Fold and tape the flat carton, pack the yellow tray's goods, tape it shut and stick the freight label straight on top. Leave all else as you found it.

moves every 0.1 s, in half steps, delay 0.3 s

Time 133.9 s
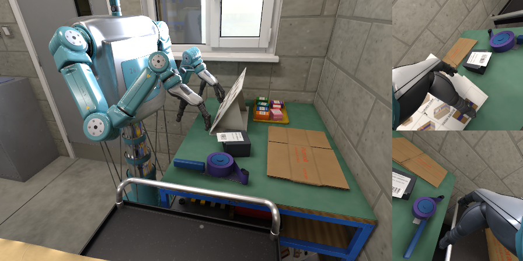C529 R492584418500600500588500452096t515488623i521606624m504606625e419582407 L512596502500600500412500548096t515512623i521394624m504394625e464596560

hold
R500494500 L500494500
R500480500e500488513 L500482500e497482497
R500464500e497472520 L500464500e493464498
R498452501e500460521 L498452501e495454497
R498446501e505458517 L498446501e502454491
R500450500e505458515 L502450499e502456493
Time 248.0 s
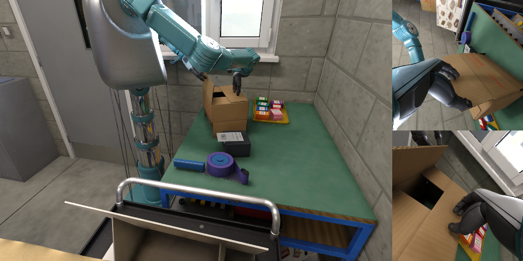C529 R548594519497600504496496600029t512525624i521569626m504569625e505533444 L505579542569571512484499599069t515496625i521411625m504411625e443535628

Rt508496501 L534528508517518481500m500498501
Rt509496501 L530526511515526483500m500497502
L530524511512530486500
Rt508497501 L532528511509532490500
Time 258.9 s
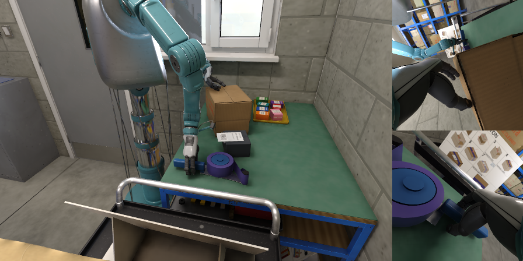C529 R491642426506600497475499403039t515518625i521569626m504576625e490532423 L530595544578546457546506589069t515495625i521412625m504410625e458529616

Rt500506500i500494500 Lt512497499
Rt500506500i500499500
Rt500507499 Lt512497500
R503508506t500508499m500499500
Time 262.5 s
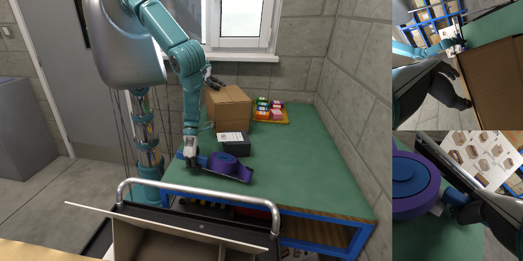C529 R491643427507600498475500403000t535558613i520542616m506535581e490532423 L530595544577546456546507589069t514495625i521412626m504410625e458529616

Rt498506497i500487487m501500488 Lt509502500
Ri500488487m502501490
Ri499490487m501502493
Lt508502500i503497500
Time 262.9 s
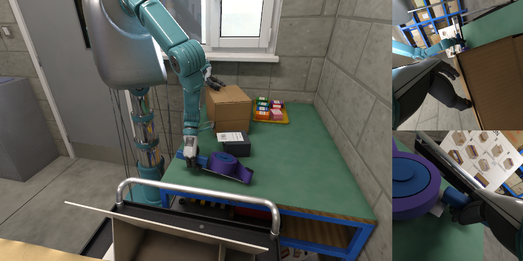C529 R491643427507600498475500403000t537559611i519534608m505532571e490532423 L530595544577546457546507589069t514495625i521411625m504410625e458529616

hold
Li503496500
R502498500t509506495m499505499
Rm499507501
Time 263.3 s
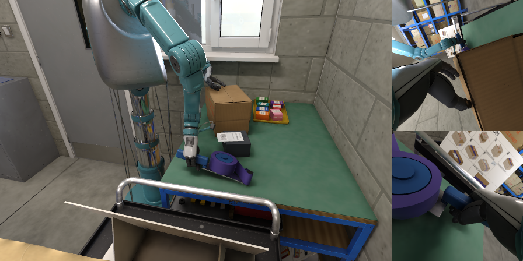C529 R491643427506600498475500403000t537559611i519531603m506533568e490532423 L530595544578546457546507589070t514495624i521411625m504410625e458529616

Rm498508502 Li504496500
R502498500500500498500t505506494i499493493m499508502
Rt505506494
Rt506506494m501507501
Rt491518486i500499495m502506499
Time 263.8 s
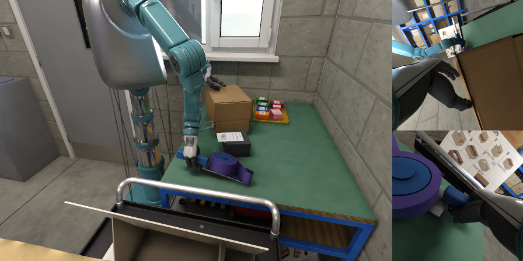C529 R491643427506600498475500403000t544559610i519530601m505535569e490532423 L530595544578546457546507589069t514495624i521411625m504410625e458529616

Rt487519486i499498494m502505498 Lt508503500
Rt487517488i499497494m502504496
Rt493512491i499496495m501502494
Rt497510492i499496495m500501492
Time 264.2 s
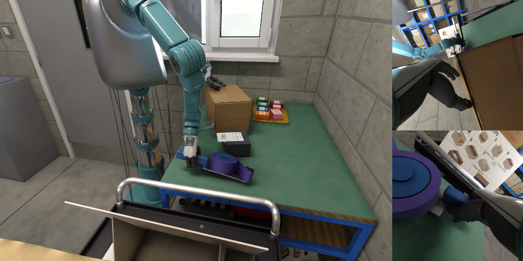C529 R491643427506600498475500403000t545561608i519532601m505537570e490532423 L530595544578546457546507589069t514495624i521411625m504410625e458529616

Rt499510492
Ri499497495m500502493
hold
hold
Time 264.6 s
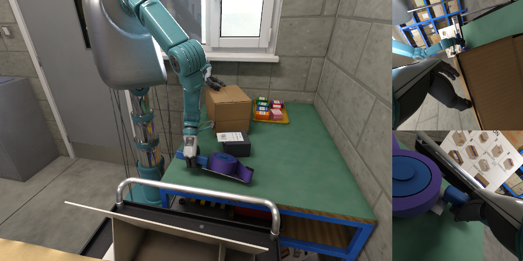C529 R491643427507600499475500403000t536567605i519534598m506537570e490532423 L530595544577546457546507589069t514495624i521411625m504410625e458529616

Lt508504500i504495500
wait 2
Rt494516486i500496491m499503494
Rt493517485m498502493
Rt492517486m498502492 Lt507504500
Ri499496496m498501491
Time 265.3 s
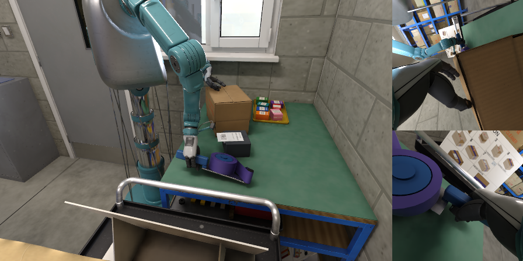C529 R491643427507600498475500403000t537567604i519534596m506537569e490532423 L530595544577546456546507589070t514495624i521411626m504410625e458529616

Rm499501490
Rt495516486m501500489
Rt495516485m502500489
hold
hold
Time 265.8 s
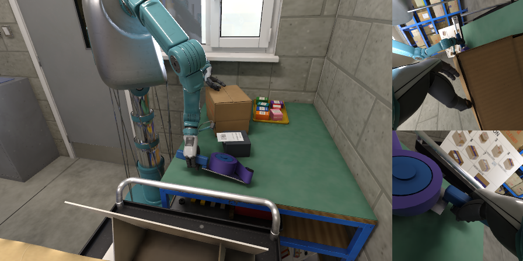C529 R491643427507600499476500403000t534568604i519534592m504537569e490532423 L530595544577546456546507589070t514495624i521411626m504410625e458529616

hold
R502490502
R502478500
R502464500
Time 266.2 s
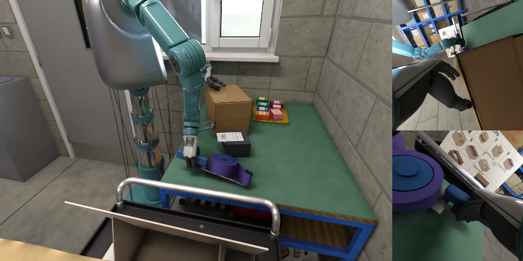C529 R491643427506600498475500403000t534569603i519534593m506536568e490532423 L530595544577546456546507589070t514495624i521411626m504410625e458529616

R502454500
R502458500 Lt507505499
R502470502
hold
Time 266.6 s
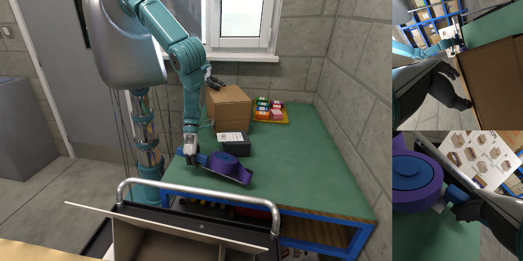C529 R491639427506600498475500403000t534569603i519534593m506536568e491529421 L530595544577546456546507589070t514495624i521411626m504410625e458529616

R502494500
Lt508504500
hold
Lt508504501
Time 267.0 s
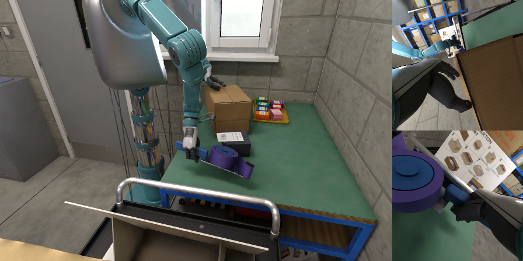C529 R491633427506600498475500403000t534569603i519534593m506536568e491525418 L530595544577546456546507589071t514496624i521411626m504410625e458529616

R502500500499500496500
R502494500 Lt509503500
R500486500 Lt509503500
R502470500
R502452500 Li504495499
R502440502499500496500
R502438502 Lt510503500
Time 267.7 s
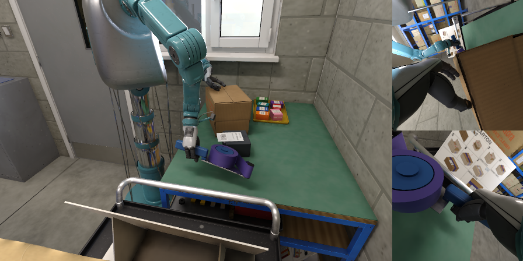C529 R491632427506600498475500403000t534569603i519534593m506536568e490524417 L530595544577546456546507589071t514496624i521411626m504410625e458529616

R502448500 Li504496500
R502462500
R502478500
hold
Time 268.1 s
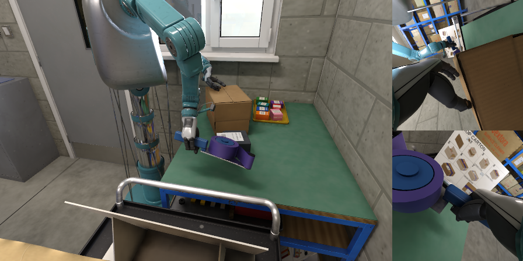C529 R491620427507600498475500403000t534569603i519534593m506536568e489516412 L530595544577546457546507589071t514496624i521410625m504410625e458529616

hold
hold
hold
Lt510502500
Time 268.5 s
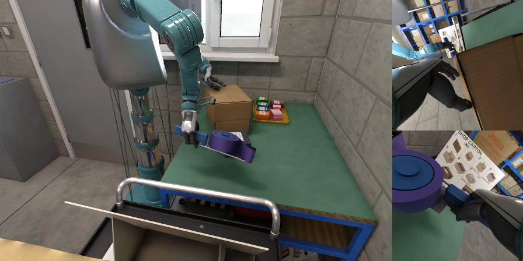C529 R491615427507600498475500403000t534569603i519534593m506536568e488513410 L530595544577546456546507589071t514496624i521410625m504410625e458529616

R502500500 Li504497500
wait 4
L501514496 B500502500
L503514493 B500504499
L502514489 B501506499
L504514487 B501508499
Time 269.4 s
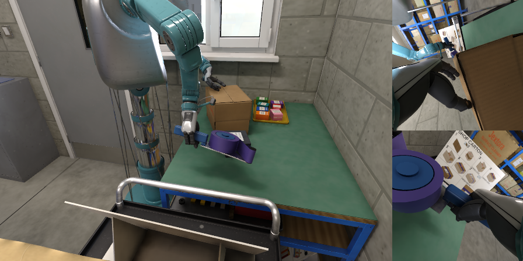C529 R491615427507600498475500403000t534569603i519534593m506536568e488513410 L530595544577546456546507589071t514496624i521410625m504410625e458529616

R502500502 L506514485 B501509499
L505514483 B501511498
L504514479501498504500i503498500 B502512498
L506514477t509501500 B502513498
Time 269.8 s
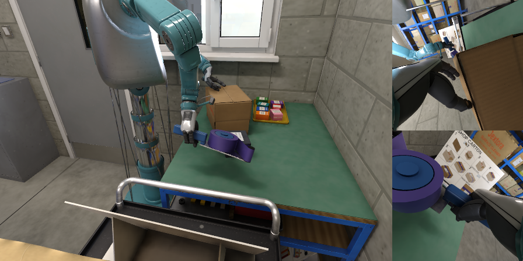C529 R490616429507600498475500403000t534569603i519534593m506536568e487513412 L530595544577546456546507588071t515496624i521410625m504410625e458530617

L508514476t510501501i503498501 B502514498
L508514474t510501501 B502515497
L507514472500498502500 B502516497
L507514472 B502516497
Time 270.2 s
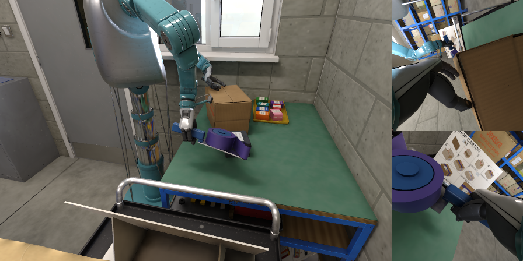C529 R489616434507600498474500403000t534569603i519534593m506536568e486513417 L530595544577546456546507589071t514496624i521410625m504410625e459530619

L507514472 B502516498
L507514472i503498499 B502515498
L507514474t509501499 B501515498
L508514476502498502500 B501514498
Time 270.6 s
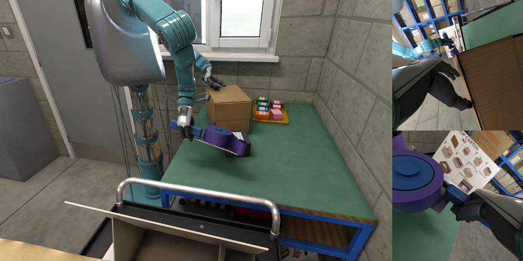C529 R486616440507600498473500404000t534569603i519534593m506536568e483513423 L530595544577546456546507588070t514496625i521411626m504410625e459531621

L506514478 B502513498
L506514480 B502512498
L507514482501498504500 B501511498
L505514485i503500500 B501509498
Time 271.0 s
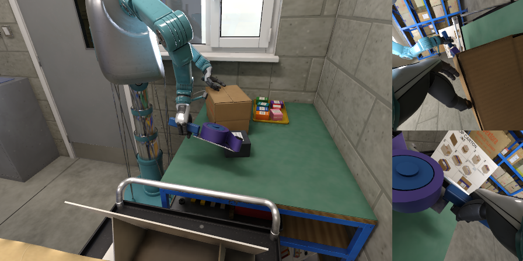C529 R484616446507600498473500404000t534569603i519534593m506536568e480513429 L530595544577546456546507589071t514496624i521410625m504410625e459532622

L504514489 B501507499
L502514491 B501505499
L503514495i503501500 B500504499
hold
